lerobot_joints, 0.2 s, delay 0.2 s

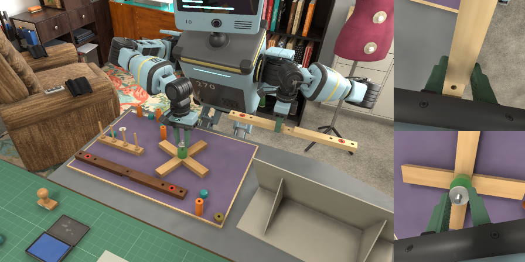R joints 141 10 -102 89 -74 76 77, 509 27 95, 9 9 -99, 1 -100 -9, 27. L joints 132 81 -75 139 112 -106 -27, 314 331 134, 0 0 -100, -100 -1 0, 33. Torso joints 355. Base. Camera 1235 410 798, -71 -32 -62, -42 91 1
{"right_j1.pos": 140.7, "right_j2.pos": 10.0, "right_j3.pos": -102.3, "right_j4.pos": 89.4, "right_j5.pos": -74.1, "right_j6.pos": 75.9, "right_j7.pos": 76.6, "right_grip.pos": 24, "left_j1.pos": 132.1, "left_j2.pos": 80.7, "left_j3.pos": -74.7, "left_j4.pos": 139.5, "left_j5.pos": 112.0, "left_j6.pos": -105.6, "left_j7.pos": -27.5, "left_grip.pos": 30, "t1.pos": 355.3, "forward.pos": 0.0, "left.pos": 0.0, "turn_left.pos": 0.0}

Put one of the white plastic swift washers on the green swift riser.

{"right_j1.pos": 138.6, "right_j2.pos": 6.7, "right_j3.pos": -103.5, "right_j4.pos": 84.1, "right_j5.pos": -72.0, "right_j6.pos": 79.6, "right_j7.pos": 74.0, "right_grip.pos": 0, "left_j1.pos": 132.2, "left_j2.pos": 80.6, "left_j3.pos": -74.7, "left_j4.pos": 139.5, "left_j5.pos": 112.1, "left_j6.pos": -105.8, "left_j7.pos": -27.3, "left_grip.pos": 22, "t1.pos": 355.3, "forward.pos": -0.1, "left.pos": -0.1, "turn_left.pos": 0.0}
